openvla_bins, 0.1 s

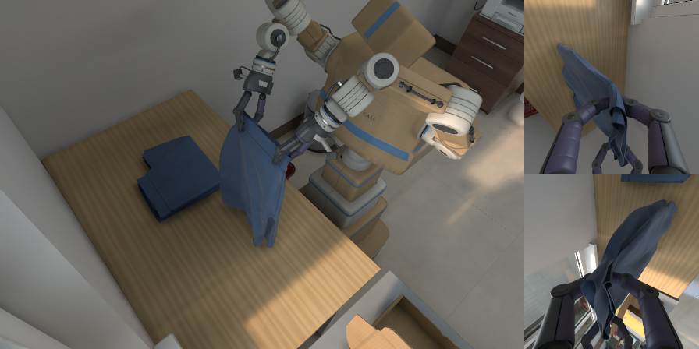R -42 -121 964, -29 91 29, 61 -5 79, 0, tips 0 -16 144, 0 0 140. L 44 -34 904, -63 56 53, -61 6 -79, 1, tips 0 14 144, 0 -4 140. Base. Camera 1157, 4 -60 -80

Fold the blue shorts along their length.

129 130 132 128 128 128 0 128 128 128 128 128 128 129 130 132 128 128 128 0 128 128 128 128 128 128 128 128 128
